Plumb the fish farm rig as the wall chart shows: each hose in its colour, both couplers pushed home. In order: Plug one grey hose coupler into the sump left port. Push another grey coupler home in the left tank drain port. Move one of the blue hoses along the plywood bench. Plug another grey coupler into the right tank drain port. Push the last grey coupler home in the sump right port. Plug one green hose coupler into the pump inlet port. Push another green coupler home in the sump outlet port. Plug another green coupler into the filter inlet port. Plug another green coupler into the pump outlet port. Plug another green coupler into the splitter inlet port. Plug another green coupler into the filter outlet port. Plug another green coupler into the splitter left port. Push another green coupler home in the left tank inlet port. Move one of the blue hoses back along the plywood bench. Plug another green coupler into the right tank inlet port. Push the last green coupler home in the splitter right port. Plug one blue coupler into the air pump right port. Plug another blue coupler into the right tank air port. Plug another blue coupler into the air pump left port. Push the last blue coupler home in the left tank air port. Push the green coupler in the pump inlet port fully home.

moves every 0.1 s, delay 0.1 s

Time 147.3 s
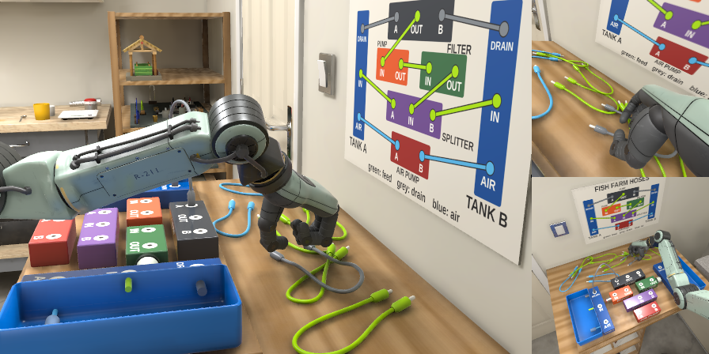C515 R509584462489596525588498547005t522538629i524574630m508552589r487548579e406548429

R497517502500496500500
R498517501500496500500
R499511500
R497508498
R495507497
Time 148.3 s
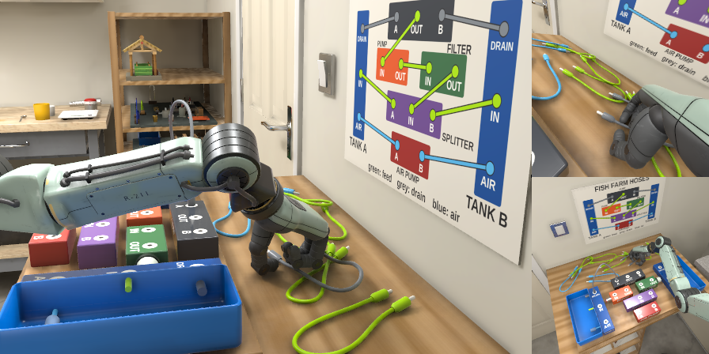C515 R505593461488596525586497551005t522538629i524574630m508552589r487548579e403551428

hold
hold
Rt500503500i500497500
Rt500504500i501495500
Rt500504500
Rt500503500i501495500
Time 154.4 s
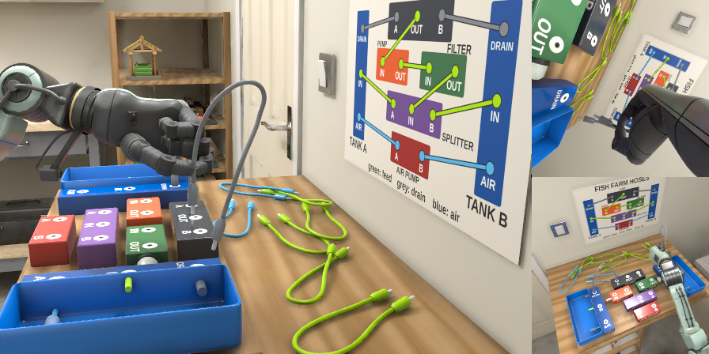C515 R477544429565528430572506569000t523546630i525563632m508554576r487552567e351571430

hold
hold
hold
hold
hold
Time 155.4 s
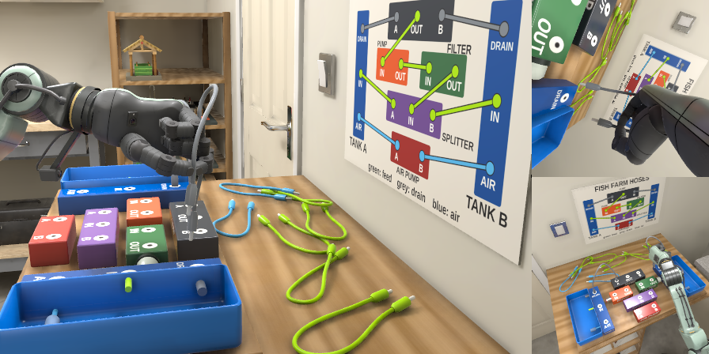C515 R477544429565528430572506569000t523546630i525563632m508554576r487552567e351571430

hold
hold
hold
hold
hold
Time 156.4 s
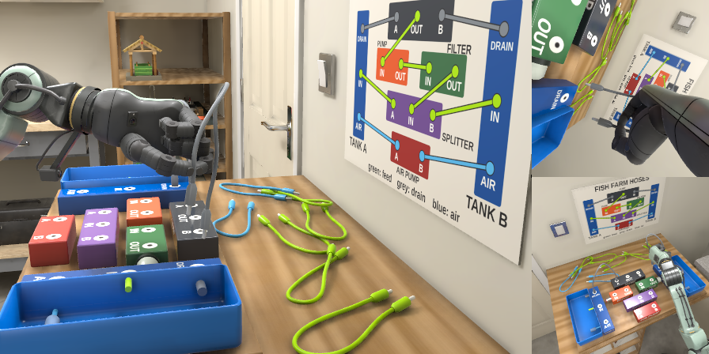C515 R477544429565528430572506569000t523546630i525563632m508554576r487552567e351571430

hold
hold
hold
hold
hold
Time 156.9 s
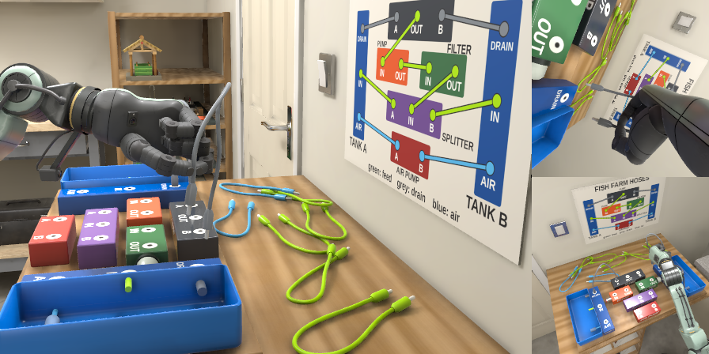C515 R477544429565528430572506569000t523546630i525563632m508554576r487552567e351571430

hold
hold
R500502500501499498500
R500503500503497496500
R498505500505496494500
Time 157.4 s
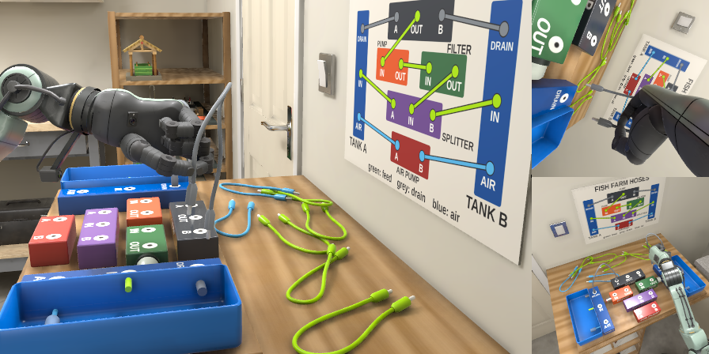C515 R477545429566527430572504570000t523546630i525563632m508554576r487552567e350571430

R498506499505496492500
R499510499505496493500
R499515500504497494500
R500521500502498496500
R500524500
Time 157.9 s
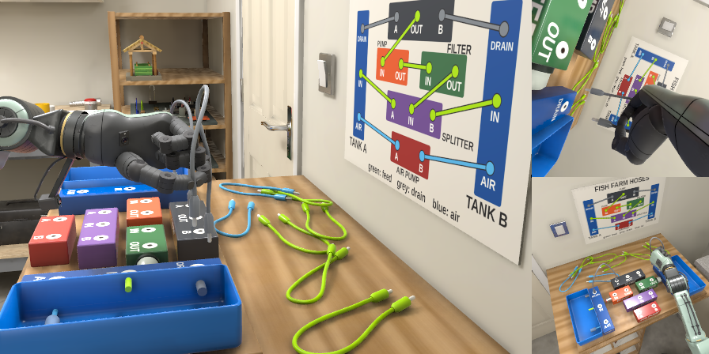C515 R477551429574525438566489574000t523546630i525564632m508554576r487552567e337571427

R500522500
R500518500
R500510501
R500503501
hold
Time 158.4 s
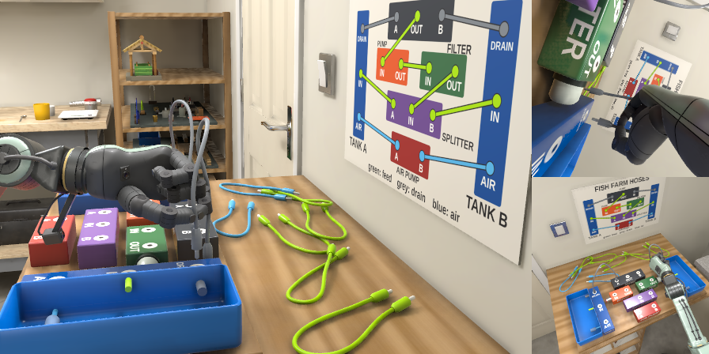C515 R477560430575524438566488575000t523546630i525563632m508554576r487552567e334571427

hold
hold
R500502499502500501500
R500504498503500502500
R501504498503501502500
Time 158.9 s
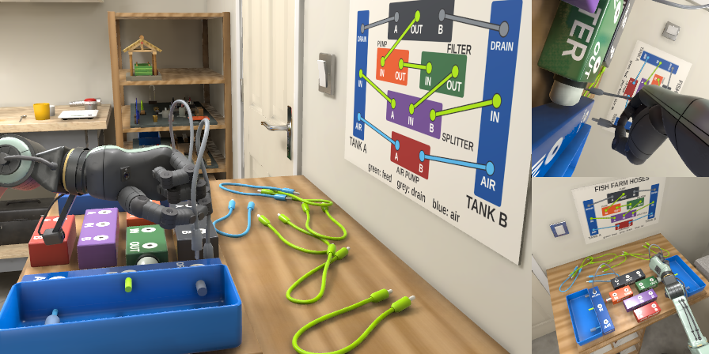C515 R477560429575525438566488574000t523546630i525563632m508554576r487552567e334571427

R501505498503501502500
R500506499502500501500
R499507500
R499509501
R499510502
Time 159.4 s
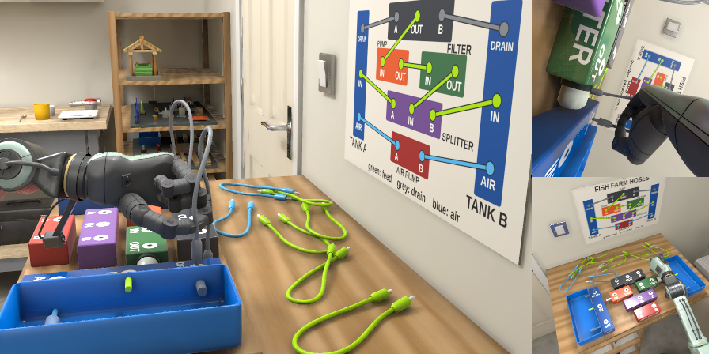C515 R477564429574530439566486574000t523546630i525564632m508554576r487552567e334571427

R499512501
R499514500
R500515500
R501516500
R501514500
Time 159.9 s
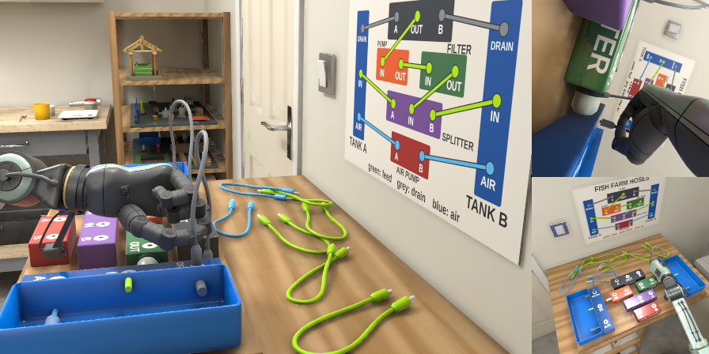C515 R477568429574529439566486574000t523546630i525564632m508554576r487552567e333571427

R500510499
R500503499
R501498499
R501499499
hold
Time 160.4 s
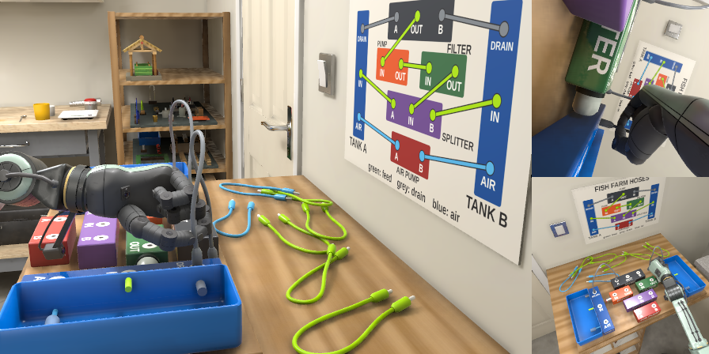C515 R477567429574529439566486574000t523547630i525564632m508554576r487552567e333571427

R500501500
hold
hold
hold
Rt503518488i504484488m500500502r500499503
R499501499t501504495i501498495m500499505r500497507
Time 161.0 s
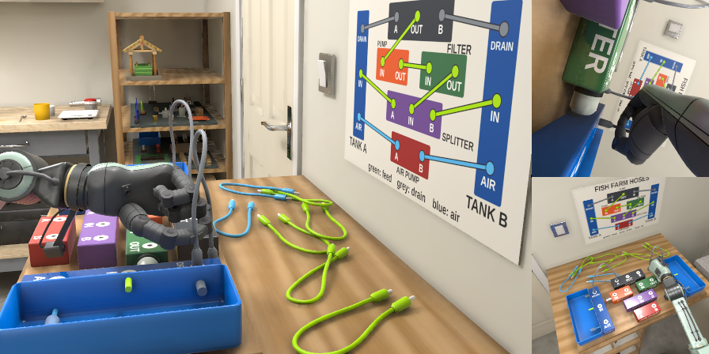C515 R477567429574530439566486574000t523546630i525564632m508554576r487552567e333571427

Rt500494499i499509499m500498511r500499508
R500501500t500492499i499510499m500499506r500498508
Rt500491501i499509501m500500503r500499506
Rt499496501i499503501m500500503
Rm500500505
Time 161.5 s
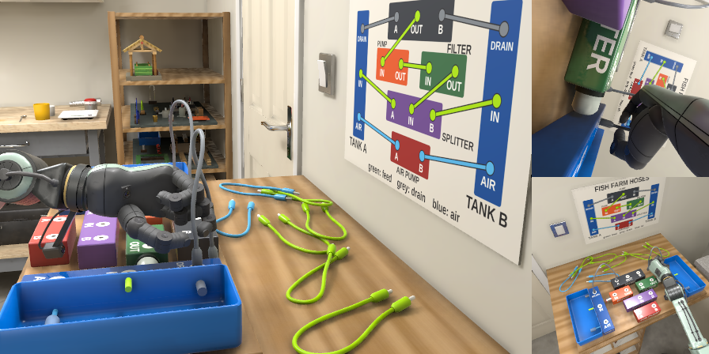C515 R477567429574530439566486574006t522538628i524575631m508552585r487548579e333571427

Ri500499500
hold
R499499500
R497499502
R494498505
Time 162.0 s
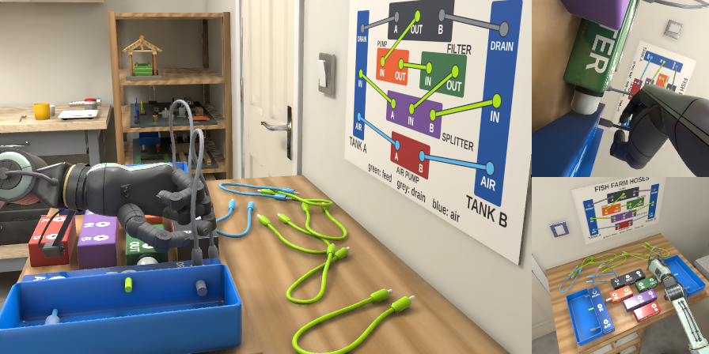C515 R476567429574530439566486574006t522538629i524574631m508552589r487549580e333571427

R490496508
R487493511
R482486513500503501500
R479477514500506503500
R480466514500511502500
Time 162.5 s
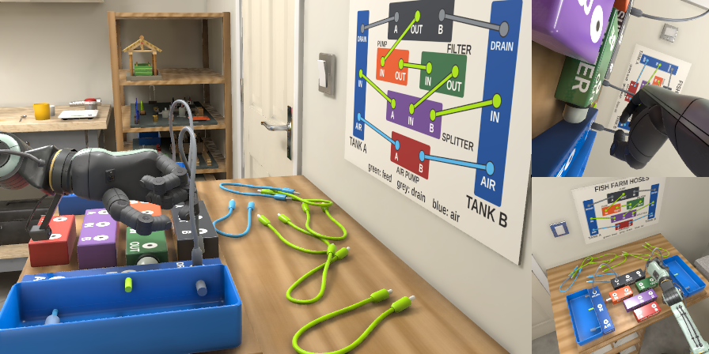C515 R467560436570531436570488571006t522538629i524574631m508552589r487549580e330571424

R484458513499516501500
R491455512500519500500
R497456512500521498500
R499464511500518498500
R500474509500513499500
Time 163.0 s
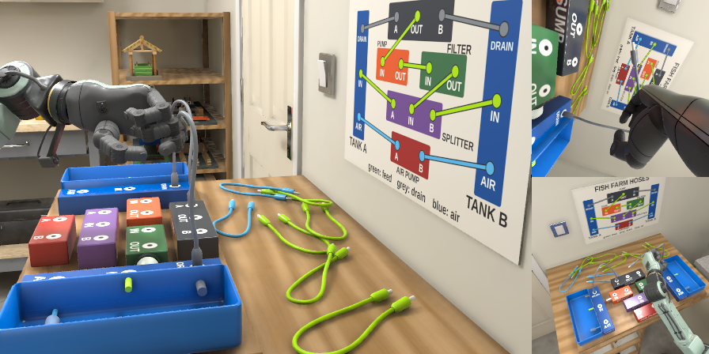C515 R462538441547530417589487545006t522538629i524574631m508552589r487549580e351571435

R500485504500508500500
R500495501500503500500
hold
R500500500
hold
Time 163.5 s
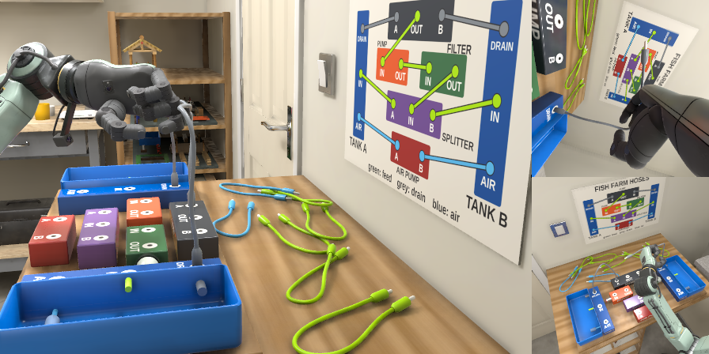C515 R461534442541530414591486538006t522538629i524574631m508552589r487549580e356570439

hold
hold
hold
Ri500500499
R498500500
R490503500
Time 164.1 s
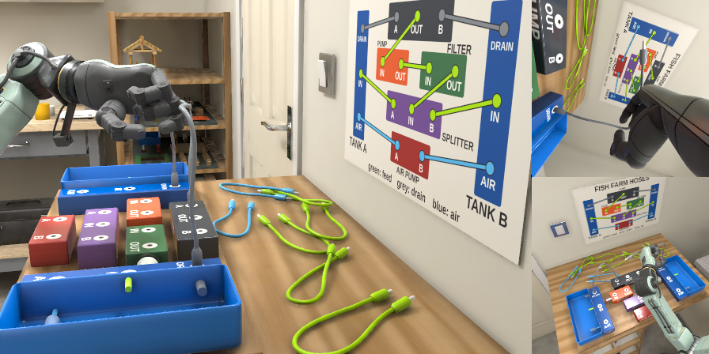C515 R461534442541530414591486538006t522538629i524574630m508552589r487549580e355570439

R482507501
R479508501
R481506501
R489504500i500500501
hold
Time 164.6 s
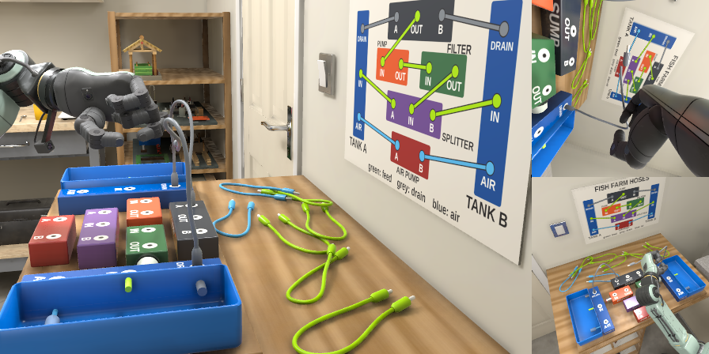C515 R452537443541529414591486539006t522538629i524574630m508552589r487549580e348571434

hold
hold
hold
hold
hold
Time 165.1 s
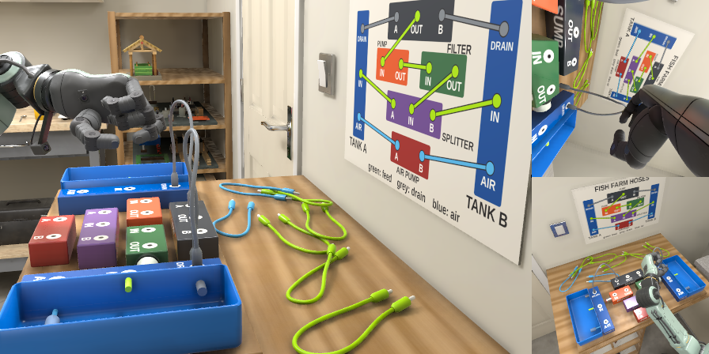C515 R452538443541529414591486538006t522538629i524574631m508552589r487549580e348571434

R502505500500495502500
R504510500500490504500
R506514500501485506500
R507517499501481508500
R507518500501480508500
